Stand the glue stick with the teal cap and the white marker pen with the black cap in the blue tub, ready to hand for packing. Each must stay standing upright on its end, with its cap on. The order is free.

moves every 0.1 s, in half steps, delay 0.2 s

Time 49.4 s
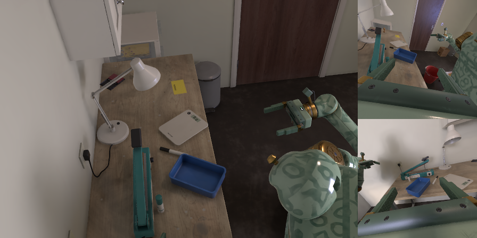C545 R570738477403510479479500598110e660758432 L490729361530524592595497470110e507774283

hold
R494500494496498500500
R481502488489494502494
R467506481480492503500 L502498499
R457508472473488502495 L502498499
R449508468469484503500
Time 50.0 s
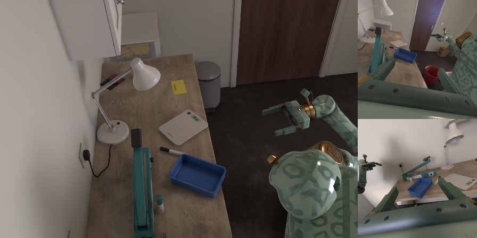C545 R566738475403508475476507597104e659759434 L490729361530524592595497470110e507774283

R446510465468480501496
R442510463468476498500
R441510461470474497496
R444510462472472496500
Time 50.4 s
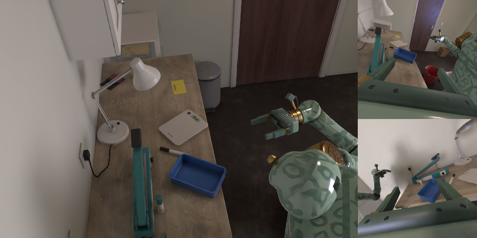C545 R555740468408500461463528588095e655761441 L490729361530524592595497470110e507774283

R445512464474470492495
R444512462479468489500
R445514461485466488496
R445514461491466485500
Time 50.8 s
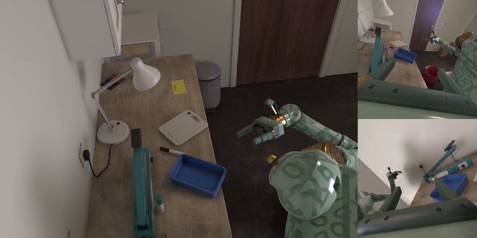C545 R543743460418495443447546572086e648762454 L490729361530524592595497470110e507774283

R446514463496466482495
R446516463502468480500
R446516463508468479496
R445518464512470478500
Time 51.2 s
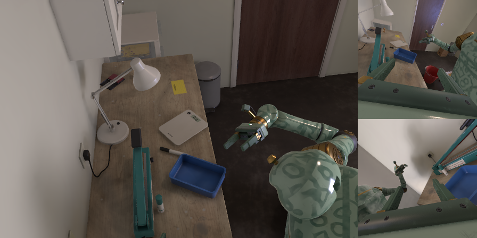C545 R532746451435501424437555555077e635756471 L490729361530524592595497470110e507774283

R446518465517474478495
R451516469521480480500
R459514476520486483500
R466512483519492486500e447448528
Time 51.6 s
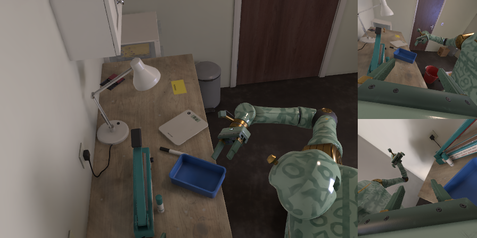C545 R521750444453518414436560548068e619740487 L490729361530524592595497470110e507774283

R467514488521494485496e447496514
R458516481526494484500e432534504
R448520476529494482495
R442520475534498483500
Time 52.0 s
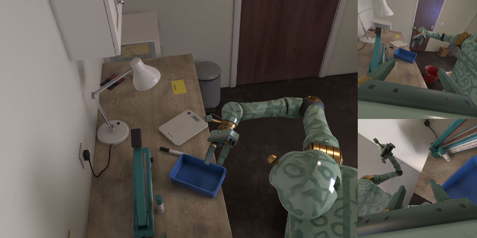C545 R513754440462536415440560552064e607737491 L491729361530524592595497470110e506774283

R442520475537502484496
R440518476538506486500
R439518477539510487495
R439518477538512489500
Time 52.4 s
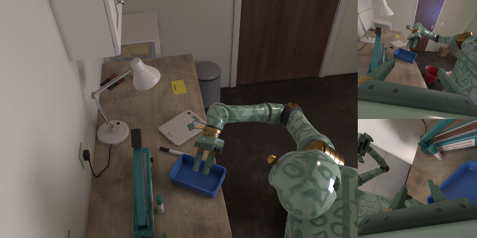C545 R501758434468561427446551566055e587742490 L490729361530524592595497470110e507774283

R440518479537514491496
R440516479536516494500
R439516477536518497495
R439516477535520500500
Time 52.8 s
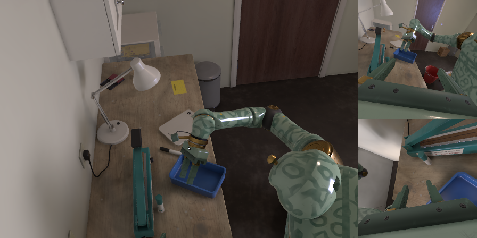C545 R488762429467580449456535583046e569741486 L490729361530524592595497470110e507774283

R440514479535522500497
R443512481533522501500
R447512483530520503500
R458510486523516502500
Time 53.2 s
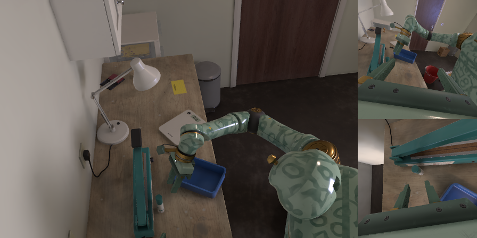C545 R475765425462589476469513594038e553737479 L490729361530524592595497470110e507774283

R471506487515512502500
R487502494508506502500
R496500498503500501497
hold
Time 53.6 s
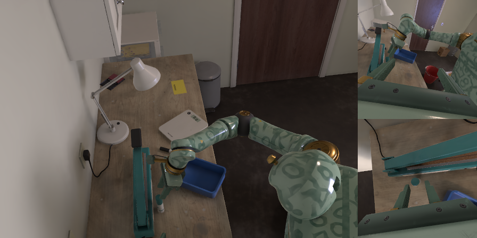C545 R468767422459591490477500597038e545734474 L490729361530524592595497470110e507774283

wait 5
R503498501
hold
hold
hold
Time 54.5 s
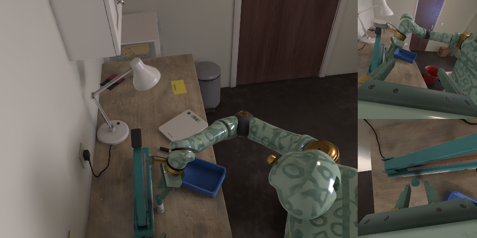C545 R468767423459591490477500597035e545734474 L490729361530524592595497470110e507774283

R502496499 L500500500e499498491
L500508500e494492464
R502496499e493510504 L500518500e489490441
Re488516507 L500528500499500498500e487494437
Re485516509 L500532500e486500443
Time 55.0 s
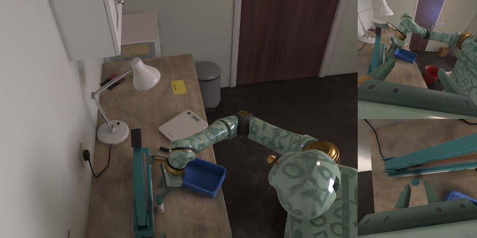C545 R469767423459591490477500597035e545735474 L490730362530524592595497470110e506773277

Re483516511 L500534500e487504449
R501498497e484518508 L502530499e489506455
Re485514507 L503524498e491502463
R502500499e490510506 L503516498e493496466
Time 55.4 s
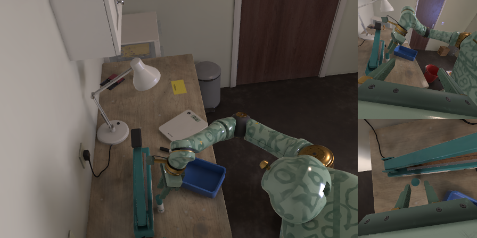C545 R468767423459591490477500597035e541739476 L490737362530525592595496470110e503773266

Re495506503 L503506498e497486472
L503500498501500502500e500486481
R502498499
hold
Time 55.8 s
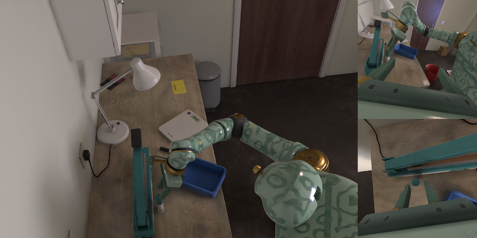C545 R468767423459591490477500597035e540740477 L490740361530524592595496470110e502771261

R500500500
R500500500
R499512498
R496528498
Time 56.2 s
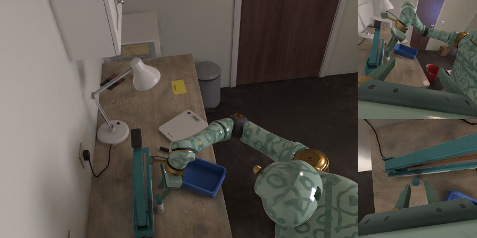C545 R468767423459591490477500597035e540740477 L490740361530524592595497470110e502771260

R492548495
R491558494501502502500
R491560494
R491552496
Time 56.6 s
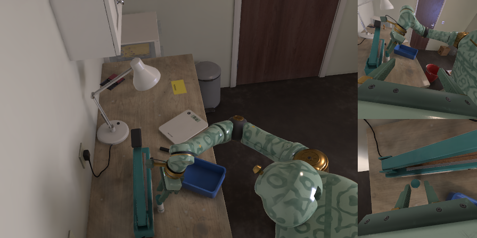C545 R467774422460591490477500597035e540745476 L490740361530524592595497470110e502771260

R491544496
R492534498
R494520499
hold
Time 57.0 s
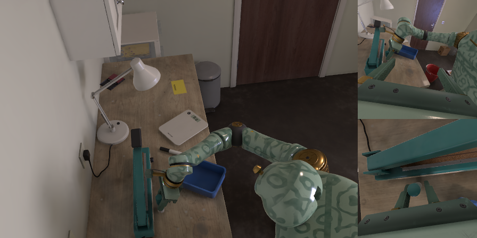C545 R465785421459591491477500597035e540751474 L490740361530524592595497470110e502771260

hold
R502498499500500500483
hold
hold
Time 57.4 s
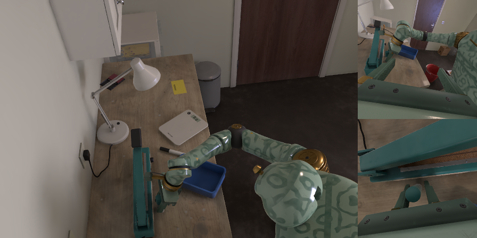C545 R465786421459591491477500597035e540751474 L490740361530524592595497470110e502771260

hold
hold
R500488500500500500494
R500476500
R502460499
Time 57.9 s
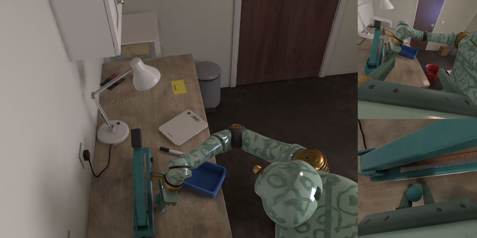C545 R465786421459591491477500597022e540751474 L490740361530524592595497470110e502771260

R502450499
R502452499
R502462499
R502476499
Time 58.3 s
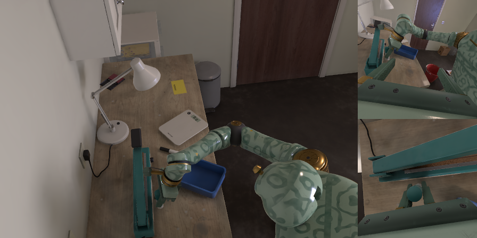C545 R465777421459591491478500597022e539746475 L490740361530524592595497470110e502771260

hold
hold
hold
R511486517500504500500
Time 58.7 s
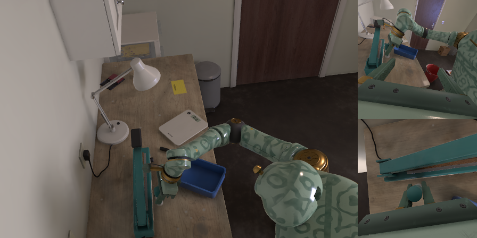C545 R465774421459591491478500597022e538744475 L490740361530524592595497470110e502771260

R522474536500510500500
R537464557498516501500
R548462574500522500500
R557468589500526500500
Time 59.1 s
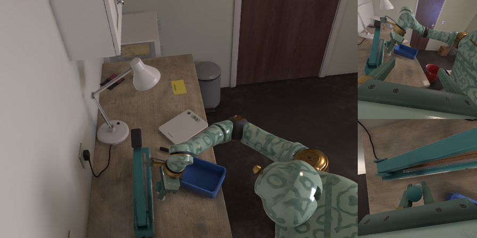C545 R468770427458591493484500599022e543742479 L490740361530524592595497470110e502771260

R562478596499526498500
R564492599499526498500
R562504596502524499500
R554522584502522499500
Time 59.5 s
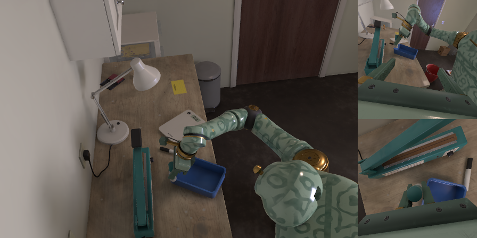C545 R480766447458591500502501600022e559739489 L490740361530524592595497470110e502771260

R546540570502518499500
R526556543
R509564515500504500500
R501558502
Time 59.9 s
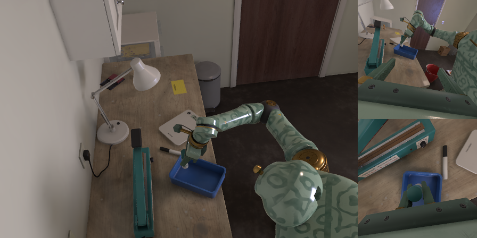C545 R489773461458591506514500599022e573741493 L490740361530524592595497470110e502771260

R503546501
R503526501
hold
hold
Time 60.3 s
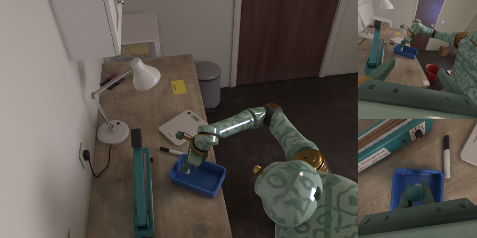C545 R489783461458591505515501599022e575744493 L490740361530524592595497470110e502771260

hold
hold
hold
R499496498
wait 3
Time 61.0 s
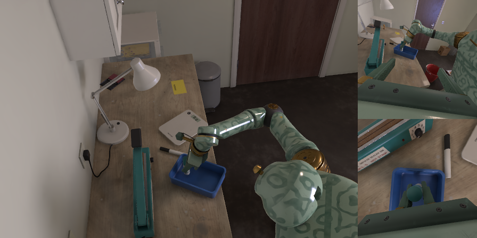C545 R489783461458591505515501599022e575744493 L490740361530524592595497470110e502771260

R502502499502500499500
R502504499
R500506500
R500506500
R502506499
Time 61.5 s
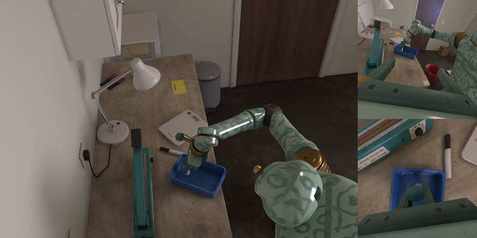C545 R489784461459591506515500599022e575745493 L490740361530524592595497470110e502771260

R502506499
R501506502
R501508502
R502508499
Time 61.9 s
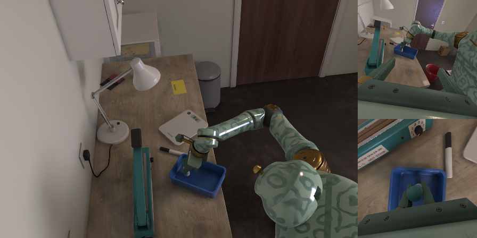C545 R489786461459591506515500599022e575745493 L490740361530524592595497470110e502771260

R502498499
hold
hold
hold
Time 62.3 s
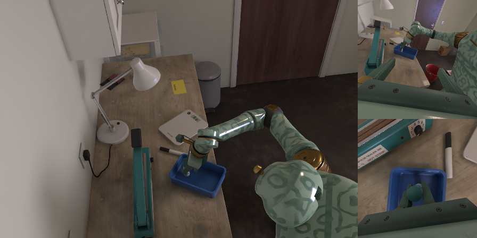C545 R489786461459591506515500599022e575745493 L490740361530524592595497470110e502771260

hold
hold
R502498499500500500529
hold
hold
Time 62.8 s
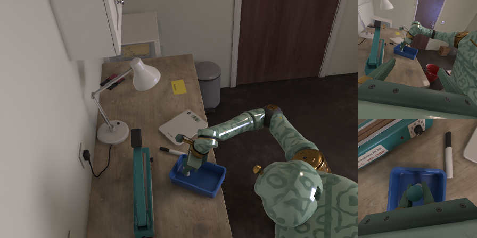C545 R489786461459591506515500599025e575745493 L490740361530524592595497470110e502771260

hold
R503494501
R511478498
R518456496500500500495
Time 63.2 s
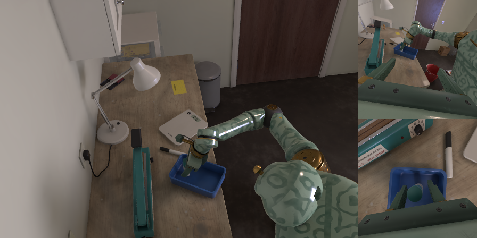C545 R489785461459591506515500599051e575745493 L490740361530524592595497470110e502771260

R525436494
R526428500501502497489
R512432519497506488500
R494450539492508479497
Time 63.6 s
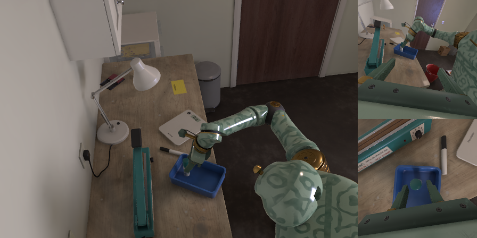C545 R493774460459591507515499599040e577740494 L490740361530524592595497470110e502771260

R469484557490512473500
R453510569490514469496
R445522571491514466500
R444522572491514466496
